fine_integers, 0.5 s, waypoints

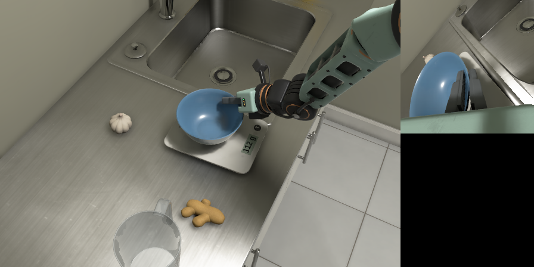R 717 261 65, 64 53 -55, 37 -85 -39, 8. Camera 39 526 875, 58 -18 -79, -29 -96 0
71708,26113,6488,-23719,-2460,-10616,753

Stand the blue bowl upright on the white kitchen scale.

71760,26141,6530,-23722,-2459,-10612,3163
